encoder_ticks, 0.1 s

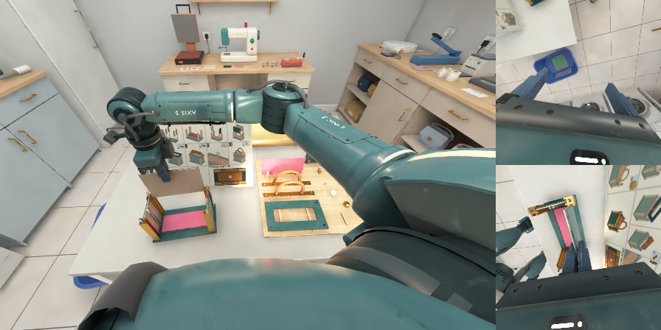R joints 85 10 -86 76 -96 92 -4, 496 2 200, -1 -1 -100, 94 -34 0, 3. L joints 131 55 -113 79 -69 105 -119, 475 377 426, 0 0 -100, -61 79 0, 110. Torso joints 473. Base. Head -29 46. Camera 100 -39 582, 61 -34 -72, -49 -87 0
3011,2162,1071,2918,958,3098,2004,3,3539,2670,758,2951,1258,3240,688,110,473,0,0,2048,1716,2570

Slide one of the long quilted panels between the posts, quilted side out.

3004,2161,1067,2917,953,3092,2003,0,3539,2670,758,2951,1258,3240,688,110,473,0,0,2048,1717,2570
